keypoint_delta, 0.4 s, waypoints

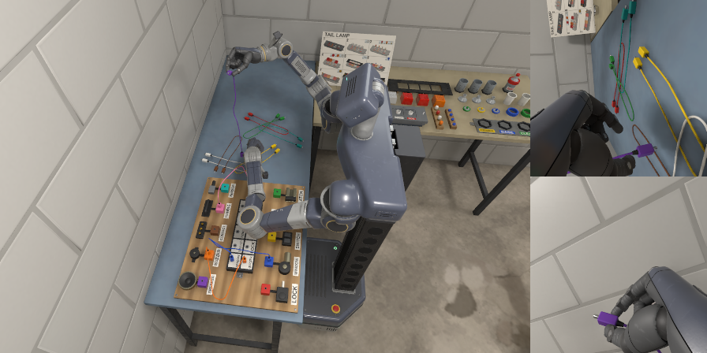R -125 728 1055, -46 29 -84, -87 -35 35, 3, tips 15 33 124, 16 58 125, 6 45 63, -10 43 56, -22 42 51. L -80 1180 1064, -54 69 47, -66 0 -76, 19, tips 15 -24 124, 15 -70 126, 6 -44 74, -10 -40 66, -22 -39 60. Base. Camera 1289, 0 79 61, 100 0 0

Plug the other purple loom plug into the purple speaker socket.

R500500500496498502504501499t500507498i501493498m500500501r500500500l501499500 L476537513497495507505495511t501501500i500500500m500500500r500500499l500500500 B500500500
